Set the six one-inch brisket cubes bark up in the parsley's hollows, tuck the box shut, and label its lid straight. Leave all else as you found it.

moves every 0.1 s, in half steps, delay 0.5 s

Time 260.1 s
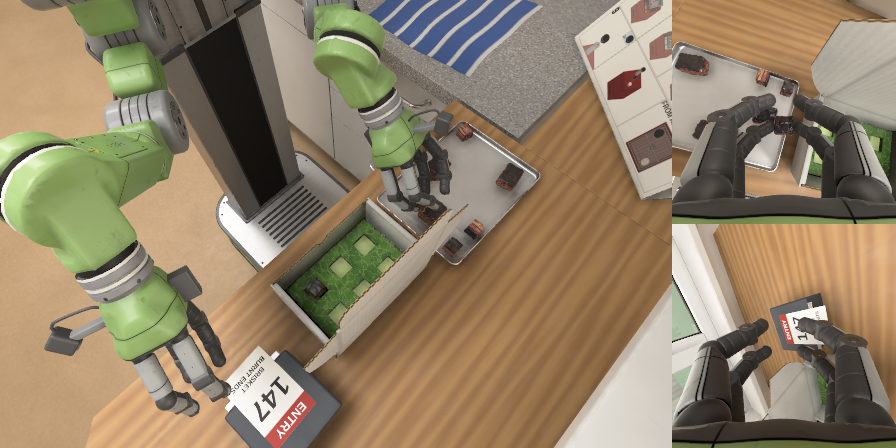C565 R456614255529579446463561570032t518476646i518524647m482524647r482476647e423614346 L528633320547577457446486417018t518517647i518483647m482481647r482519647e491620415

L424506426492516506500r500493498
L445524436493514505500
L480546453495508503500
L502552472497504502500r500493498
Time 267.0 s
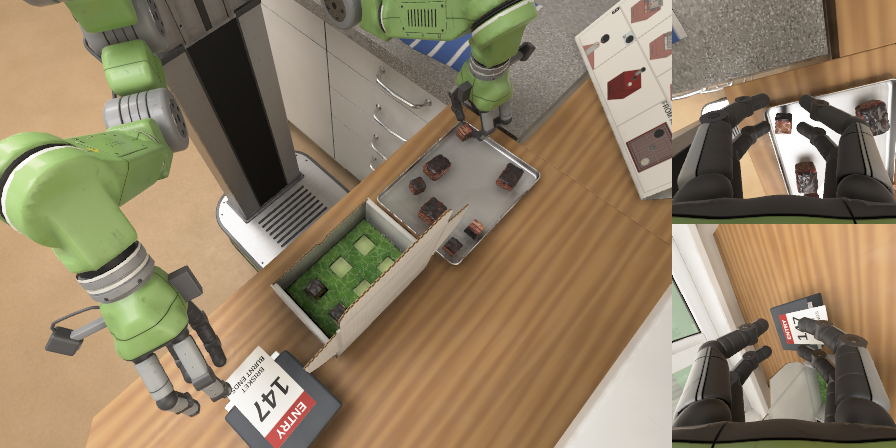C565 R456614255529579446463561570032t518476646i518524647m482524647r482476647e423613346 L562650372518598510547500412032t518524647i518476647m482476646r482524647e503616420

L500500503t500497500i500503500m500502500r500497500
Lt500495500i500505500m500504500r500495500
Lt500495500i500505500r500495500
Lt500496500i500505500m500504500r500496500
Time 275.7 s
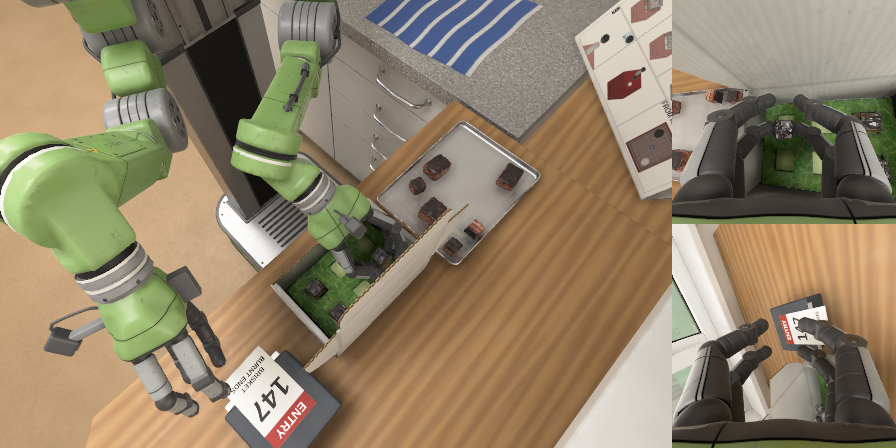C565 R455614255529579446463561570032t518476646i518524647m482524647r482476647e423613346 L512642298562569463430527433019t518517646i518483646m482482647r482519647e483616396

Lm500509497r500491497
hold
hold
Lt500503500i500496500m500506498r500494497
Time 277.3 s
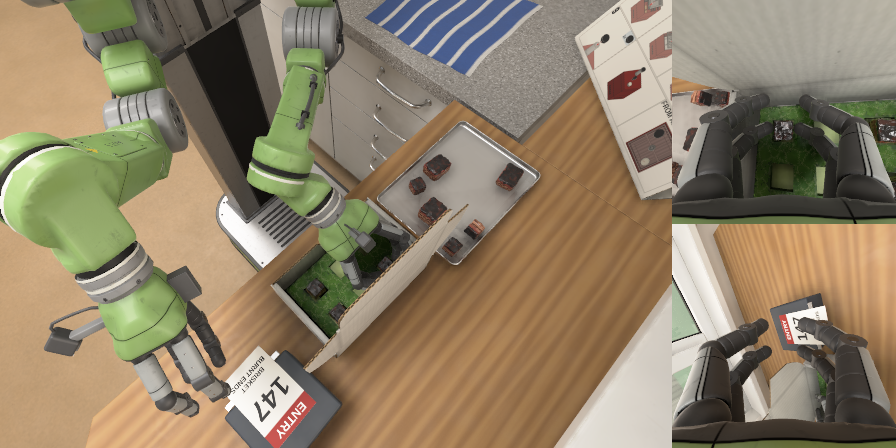C565 R455614255529579446463561570032t518476646i518524647m482524647r482476647e423613346 L515649297562569463430527434032t518524646i518476647m482479645r482521645e484618396

L478426545497484502500
L494446558493468507500
L511470561491456511500
L524488559491450511500
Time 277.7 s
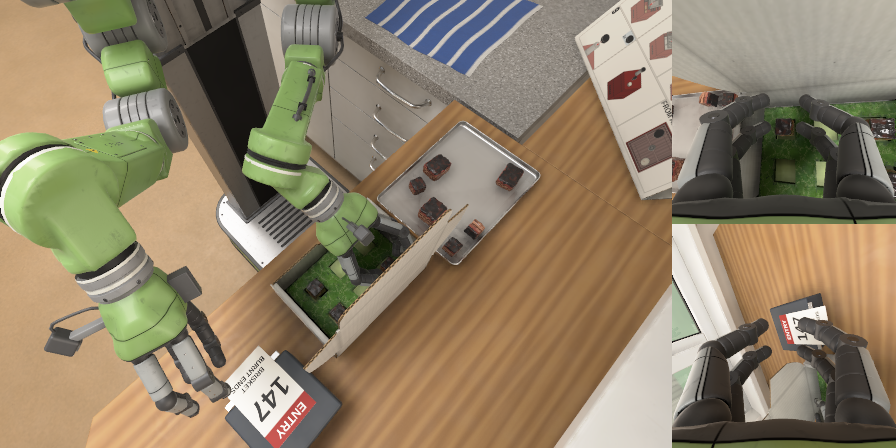C565 R456614255529579446463561570032t518476646i518524647m482524647r482476647e423613346 L514644298562569463430527434032t518524646i518476647m482476646r482523646e484617396

L532500556491448511500
L535504556491446511500
L533504558491446511500
L531504559490448510500
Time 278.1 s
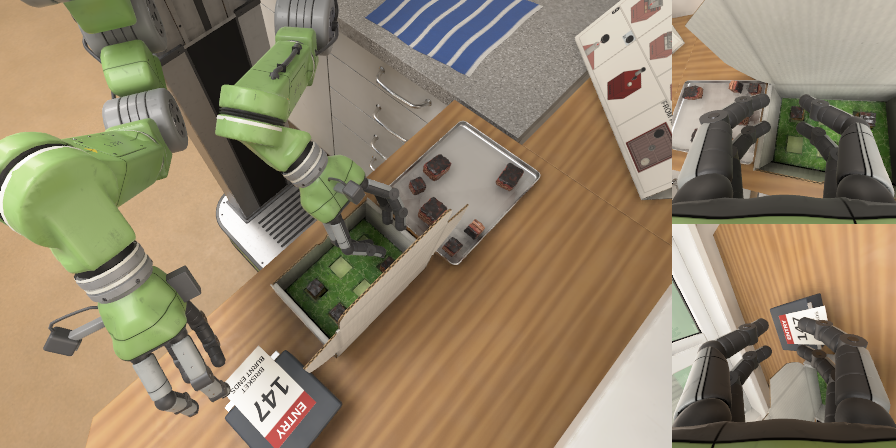C565 R455614255529579446463561570032t518476646i518524647m482524647r482476647e422613346 L511631307564570469439522424032t518524646i518476647m482476647r482524646e482613398

L531504559490448510500
L532504560491448511500
L534508559491448511500
L535514556491450511500
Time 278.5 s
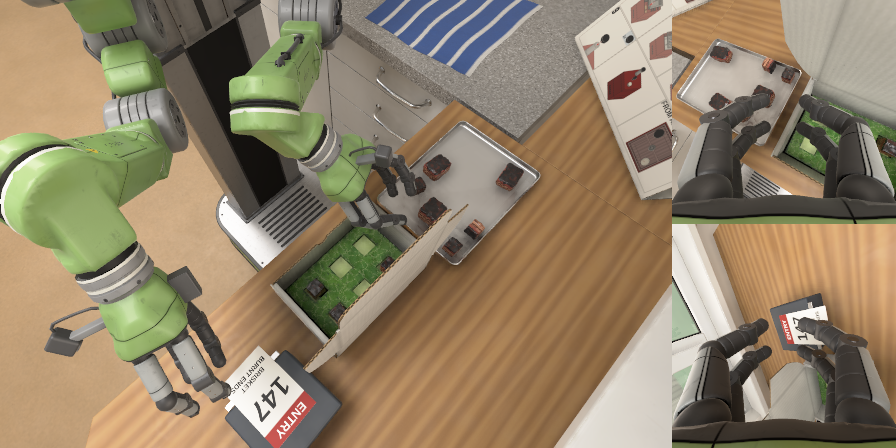C565 R456614255529579446463561570032t518476646i518524647m482524647r482476647e423613346 L517631319566574488469512406032t518524646i518476647m482476647r482524646e484611398

L533528548493462507500e516498513
L531540537496476505500e513508515
L522536521500488503500e510512510
L514524510e505510504
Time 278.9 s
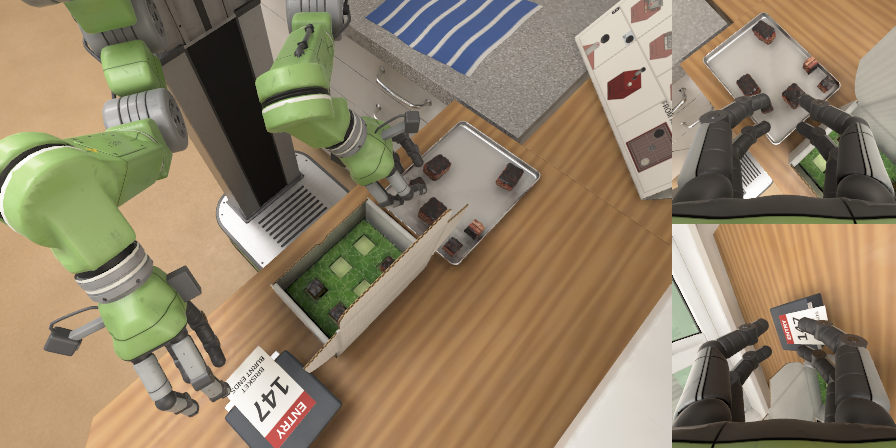C565 R455614255529579446463561570032t518476646i518524647m482524647r482476647e423613346 L523632331561579506505504400032t518524646i518476647m482476647r482524646e487609400

L505512504
hold
hold
L507514503497508500500
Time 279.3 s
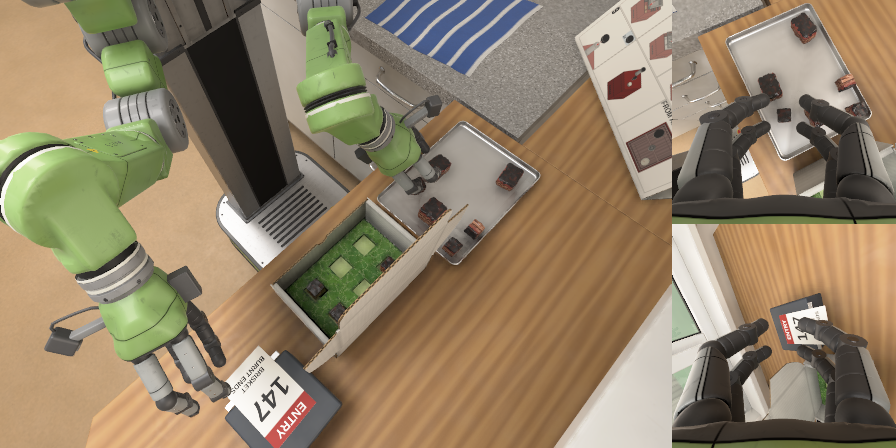C565 R456614255529579446463561570032t518476646i518524647m482524647r482476647e422613346 L530639340554583516528500404032t518524646i518476647m482476647r482524646e491608403

L511530502497514500500
L512538504500514500500
L507534503500508500500
L504526502
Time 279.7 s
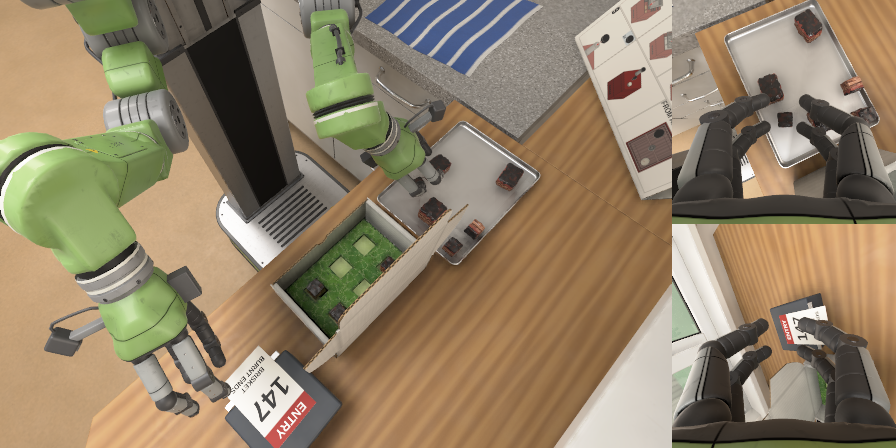C565 R455614255529579446463561570032t518476646i518524647m482524647r482476647e423614346 L531641340554583517529501404032t518524646i518476647m482476647r482524646e491609404

L500518503
L500508503
hold
hold
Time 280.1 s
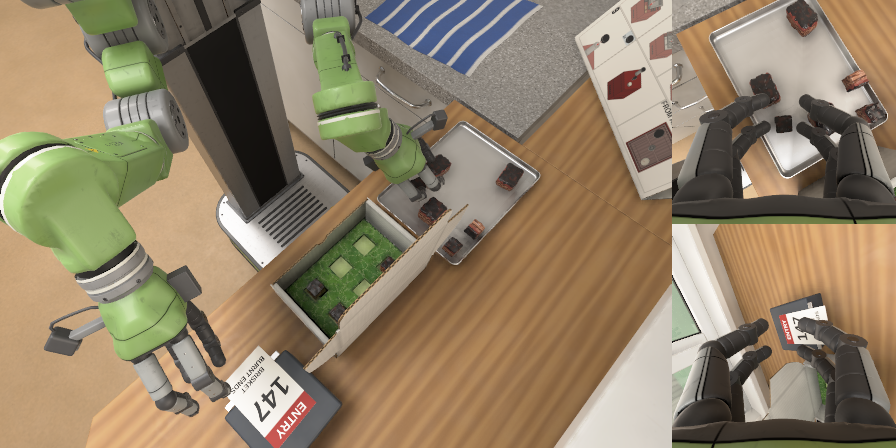C565 R456614255529579446463561570032t518476646i518524647m482524647r482476647e423614346 L533647340555583512522500402032t518524646i518476647m482476647r482524646e492615406

Lt500498500i500503500m500503500r500498500
Lt500495500i500505500m500505500r500495500
Lm500505500
Lt500495500i500504500m500505500r500495500
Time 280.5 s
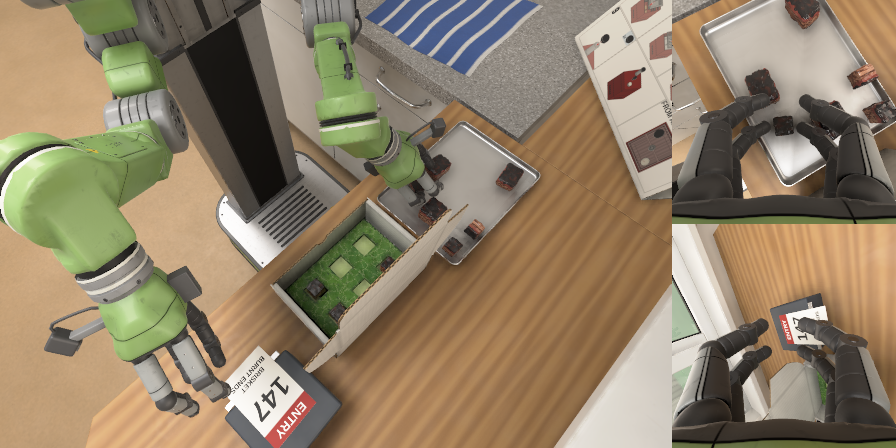C565 R455614255529579446463561570032t518476646i518524647m482524647r482476647e423614346 L533651340555583512521500402032t518524646i518476647m482476647r482524646e492617407

Lt500498499i500504499m500505498r500496499
Lt500496498i500507497m500508497r500493497
L500496503i500506498r500493498
L500478503t500496500i500506499m500509498r500492498
L498460501500502500500t500498500
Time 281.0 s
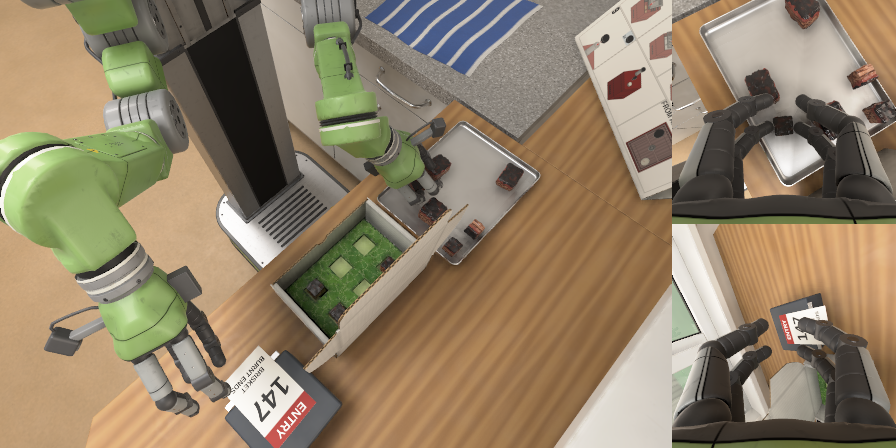C565 R456614255529579446463561570032t518476646i518524647m482524647r482476647e423614346 L533651340555583512521500402023t518519646i518480647m482480647r482520647e492617407

L491446491503512500500i500502500
L483444483507522503500t500503501i500494502m500501500r500498500
L472450471509532503500
L465462464512540504500
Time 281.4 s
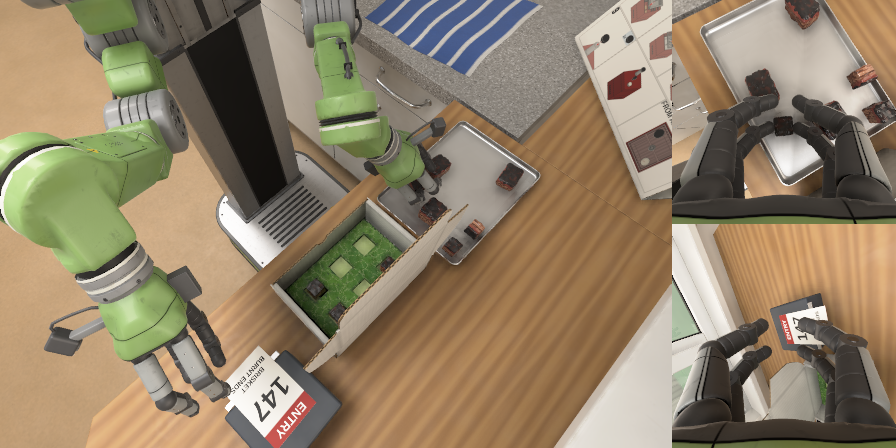C565 R456614255529579446463561570032t518476646i518524647m482524647r482476647e423614346 L533650340555583512521500402013t518515645i518486644m482481646r482519646e492617407

L460472457514546502500r500497500
L457482457514548502500r500496499
L456486455515550504500m500503499
L456488455513550505500r500495499
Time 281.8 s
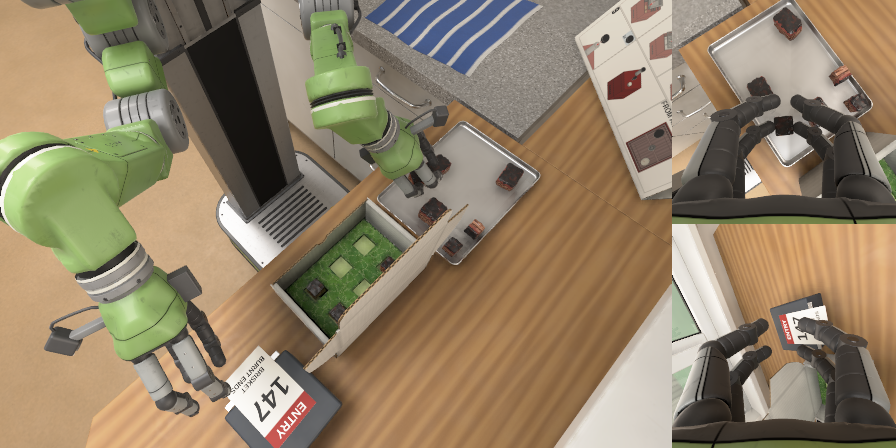C565 R456614255529579446463561570032t518476646i518524647m482524647r482476647e423614346 L531640337555583508510503401013t518515645i518487645m482481647r482520647e491612406

L456488455513550505500m500504499
L455490456513550505500r500495499
L455490456512550504500
L455492456512550504500m500505498
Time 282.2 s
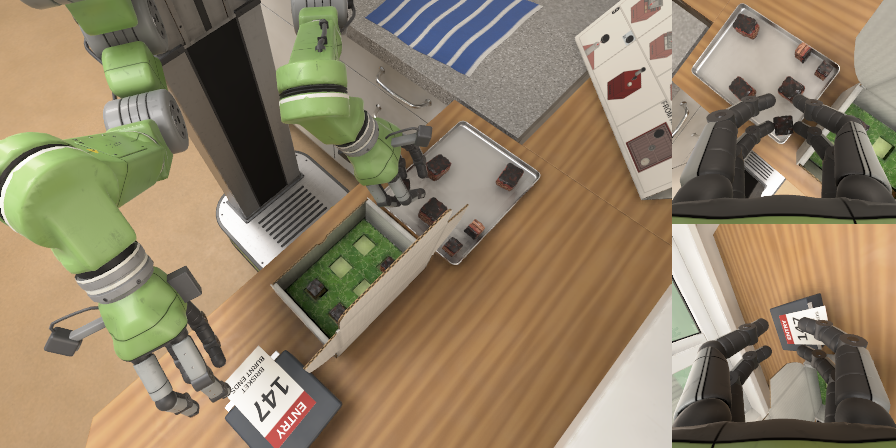C565 R455614255529579446463561570032t518476646i518524647m482524647r482476647e423614346 L522635327555584499477513404018t518517646i518483646m482481647r482519647e489607402

L457502459513548505500r500495498
L463512465512544504500m500506498
L474532477508532501500r500494498
L488546489504518502500
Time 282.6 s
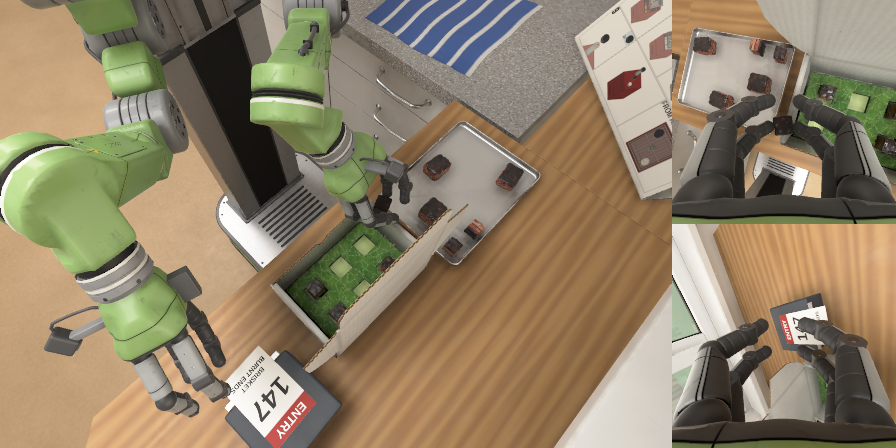C565 R455614255529579446463561570032t518476646i518524647m482524647r482476647e423614346 L513633317550586489445522420018t518517646i518483647m482481647r482519647e487605397

L497542500501508502500m500506498
L502526503m500507498r500494498
L502512503
hold
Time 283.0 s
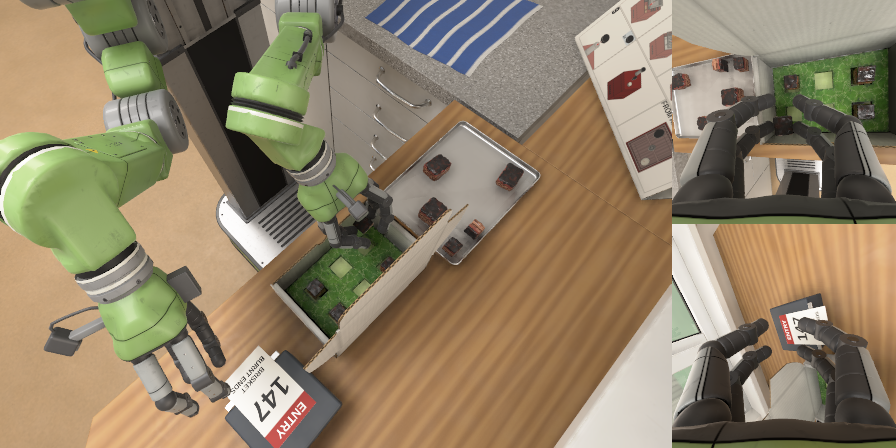C565 R455614255529579446463561570032t518476646i518524647m482524647r482476647e423614346 L504634308543588483421528445018t518517646i518483647m482481647r482519647e485603393

Lm500507498r500493498
L500498503m500508498
L500502503
L507518500496500498500
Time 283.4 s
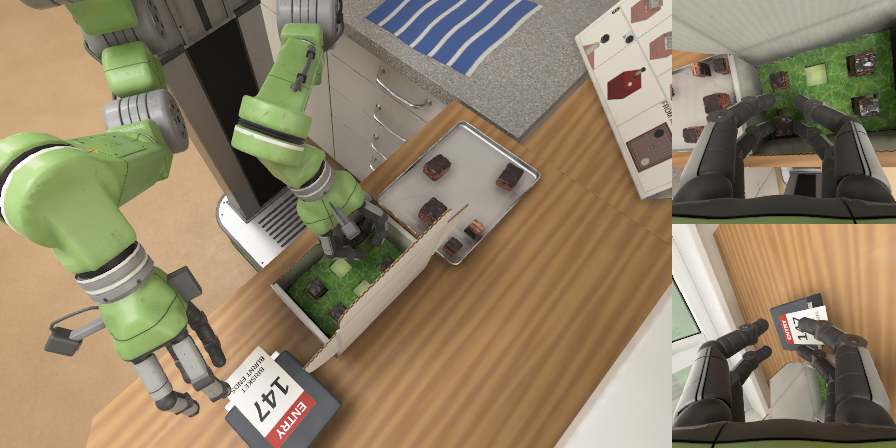C565 R456614255529579446463561570032t518476646i518524647m482524647r482476647e423614346 L503642307542589482418528450018t518517646i518483647m482481647r482519647e484606393

L513532498493500497500m500508498
L511534502r500492498
L504524502m500509498
Lm500509497
L498502501
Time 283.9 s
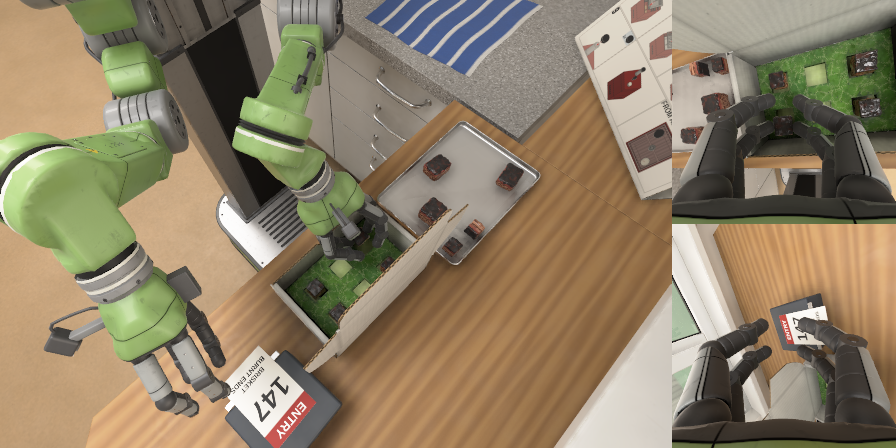C565 R455614255529579446463561570032t518476646i518524647m482524647r482476647e423614346 L503643307542589481418528449018t518517646i518483647m482481647r482518647e484607393

Lr500492497
Lm500509497
Lt500504500i500497500m500506497r500494497
Lt500507500i500493500m500502497r500499497
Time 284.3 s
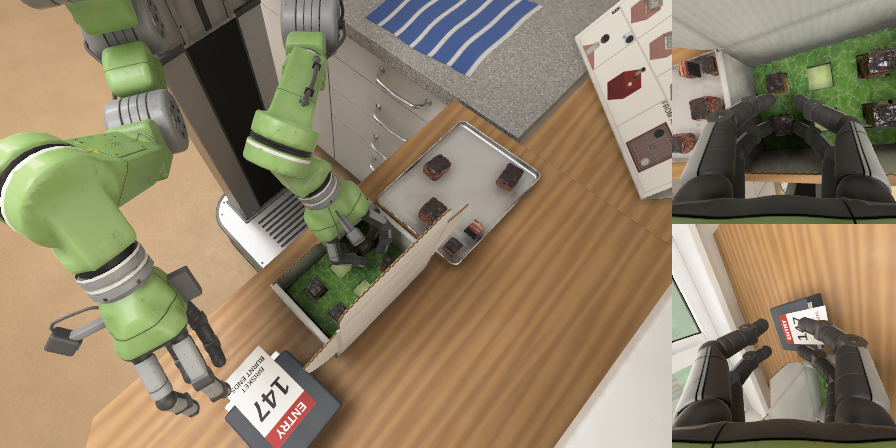C565 R456614255529579446463561570032t518476646i518524647m482524647r482476647e423614346 L505649307543588479419527449018t518517646i518483647m482481647r482519647e485611395

Li500494500m500501498r500500498
Lm500500498r500500498
Lm500499499r500500499
L501496504m500498500r500501500
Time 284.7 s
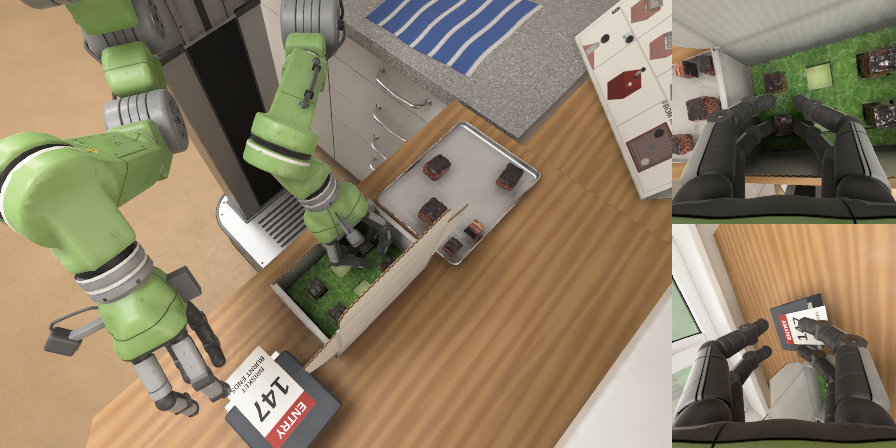C565 R455614255529579446463561570032t518476646i518524647m482524647r482476647e423614346 L505649306543588479419527449018t518517646i518483647m482482647r482519647e485611395

L501490504m500498500
L501476502m500497501r500502501
L500458503m500497501r500503501
L499430506500498500500r500503501
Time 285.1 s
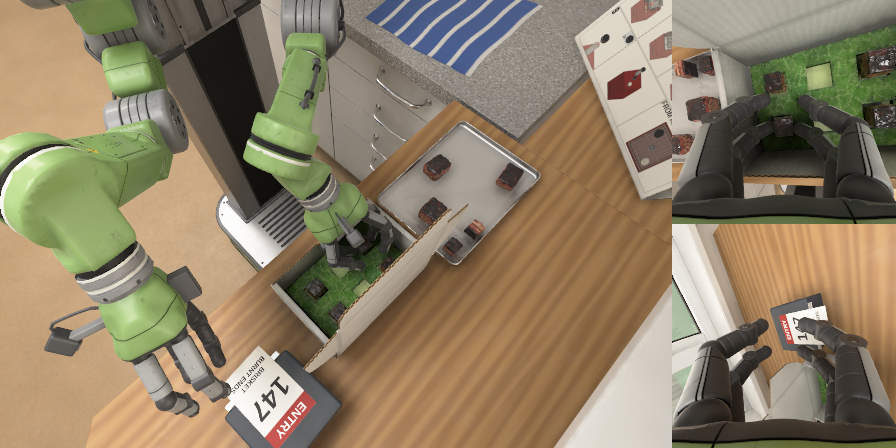C565 R455614255529579446463561570032t518476646i518524647m482524647r482476647e423614346 L505649306543588479419527449031t518524646i518477647m482481645r482520645e485611395

L502412510498494501500m500498501r500502501
L530426525495486503500m500499501
L560456541492478506500
L584480551490474507500
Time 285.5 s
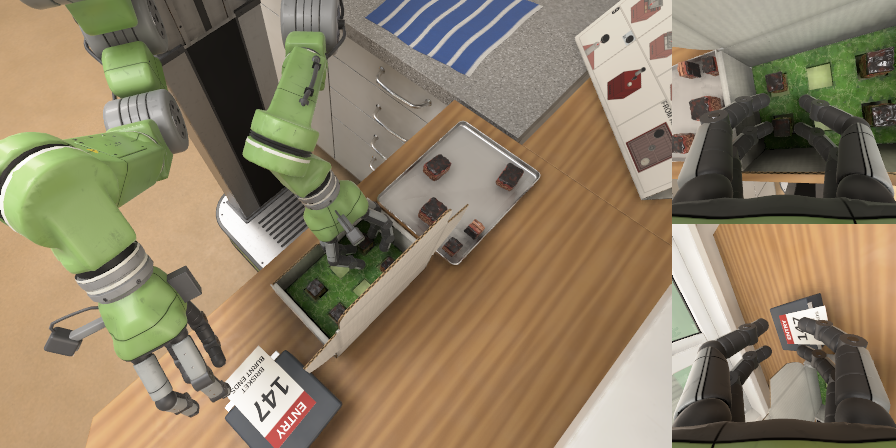C565 R455614255529579446463561570032t518476646i518524647m482524647r482476647e423614346 L505647306543588479419527449032t518524646i518476647m482479645r482521645e485610395

L591488554489472508500
L594492554489470508500
L594492554489470508500
L595494553489468508500
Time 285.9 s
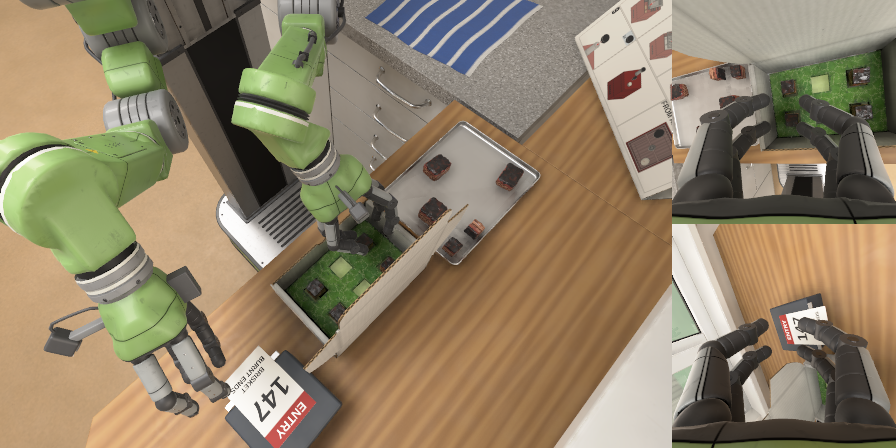C565 R455614255529579446463561570032t518476646i518524647m482524647r482476647e423614346 L507632308543588479421525444032t518524646i518476647m482476646r482524646e486604394

L596498547489468508500
L596504533490470507500
L590510517491470509500
L571514507490466510500
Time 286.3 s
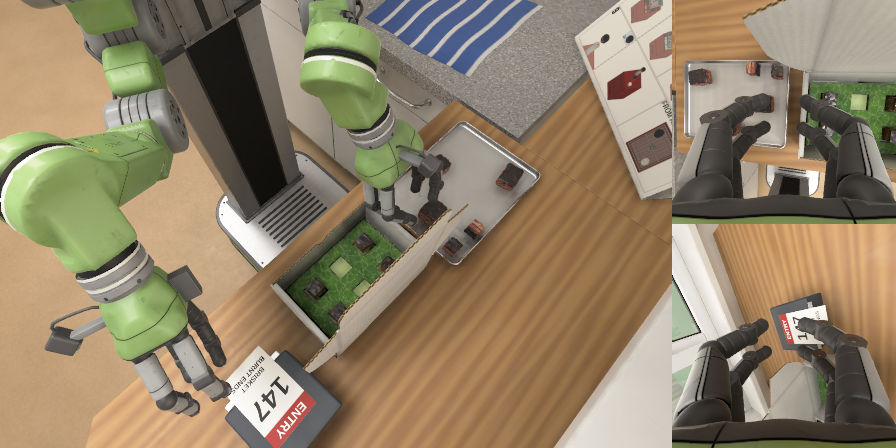C565 R456614255529579446463561570032t518476646i518524647m482524647r482476647e423614346 L525629319541589480432515428032t518524646i518476647m482476647r482524646e492606401

L549512504486462512500
L527508503483454514500
L511506505481446518500
L503506505480440521500
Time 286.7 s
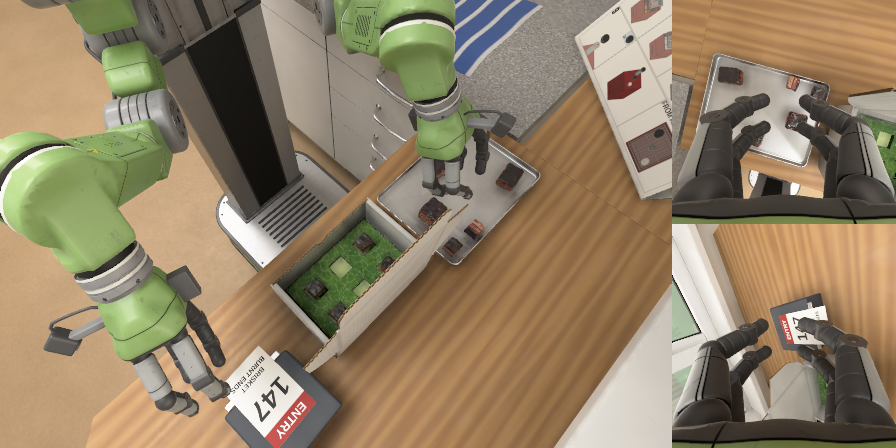C565 R455614255529579446463561570032t518476646i518524647m482524647r482476647e423614346 L545629328539590482449505414032t518524646i518476647m482476647r482524646e499608404

L502508506480438521500
L502508506479434522500
L501508504479434522500
L499508506482434523500
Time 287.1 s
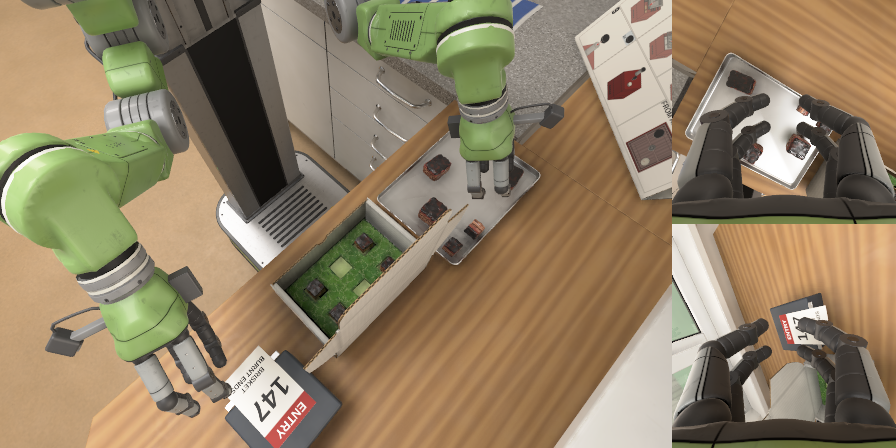C565 R456614255529579446463561570032t518476646i518524647m482524647r482476647e423614346 L557632328535592484475493403032t518524646i518476647m482476647r482524646e505609401

L498508504484434523500
L495508503484432523500
L495508503487432524500
L495510503489432522500
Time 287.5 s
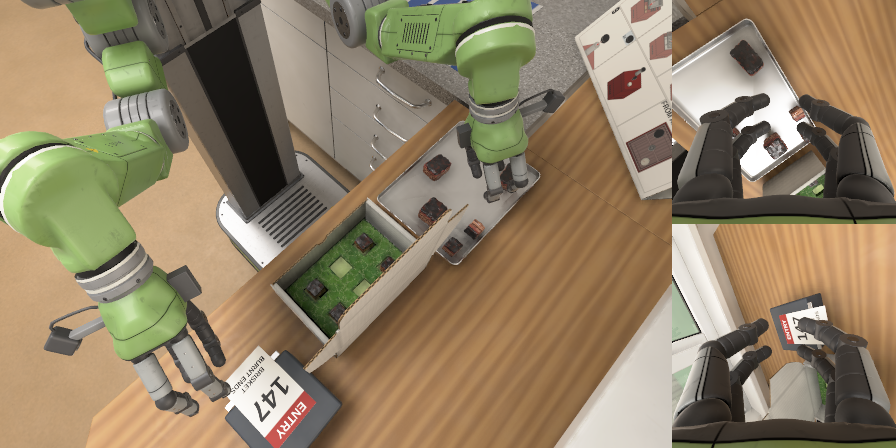C565 R455614255529579446463561570032t518476646i518524647m482524647r482476647e423614346 L557634329528595485521479405032t518524646i518476647m482476647r482524646e508610399

L494508499490432524500
L493508497490434524500e511500495
L493506497492432523500e510496498
L492508499493432525500e510496498
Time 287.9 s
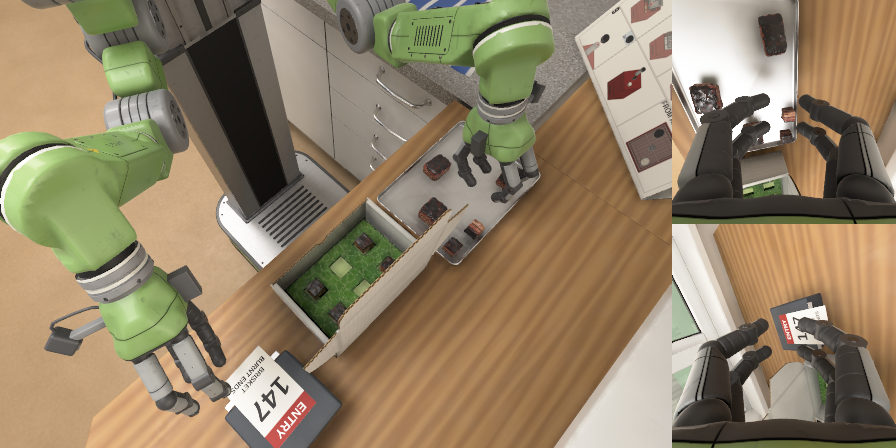C565 R456614255529579446463561570032t518476646i518524647m482524647r482476647e423614346 L557636329519597484566475429032t518524646i518476647m482476647r482524646e511612398

L491506497494432523500e509494496
Re500500500 L491504494497432524500e508488494
Re502502499 L493504493499432523500e510486493
L494504492500432524500e513492491
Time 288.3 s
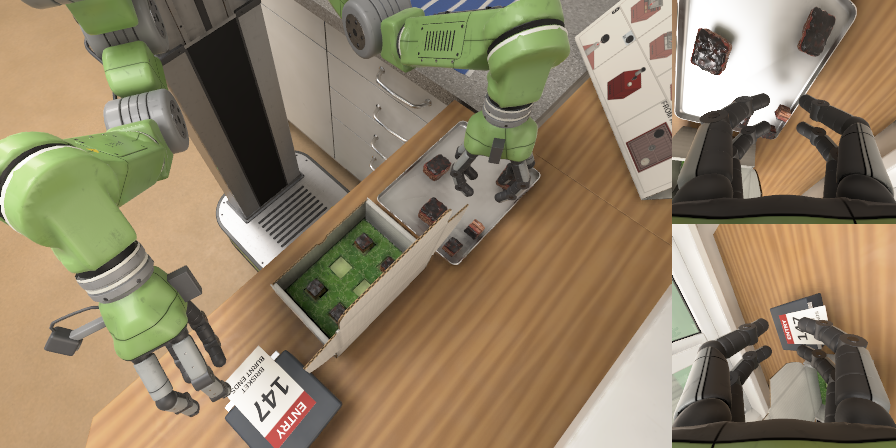C565 R456614255529579446463561570032t518476646i518524647m482524647r482476647e423614346 L555638329510598484595486471032t518524646i518476647m482476647r482524646e513612397

L493502490502432523500e513492491
L495500489502434523500e515496487
L495502489502434523500e515498490
L495502489504434524500e515496490
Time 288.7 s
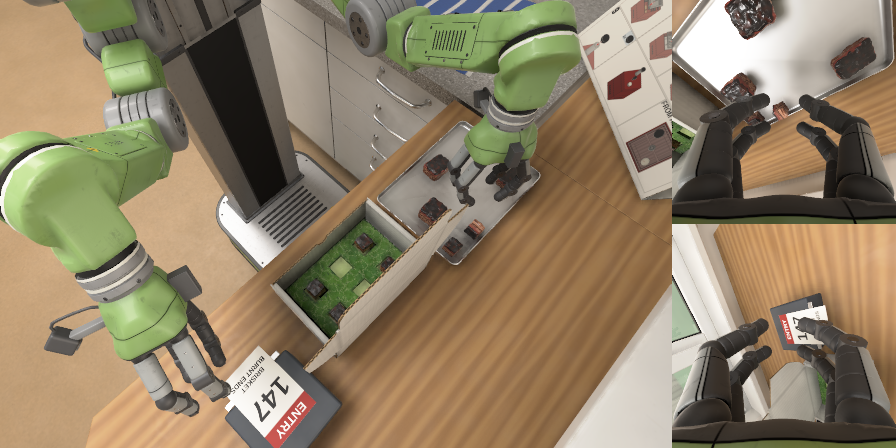C565 R456614255529579446463561570032t518476646i518524647m482524647r482476647e422613346 L553640327501599484598502521032t518524646i518476647m482476647r482524646e515611396

L496500488506434525500e514494488
Re500500497 L498502487507432524500e519500485
L500502486510432525500
L502500486513434525500
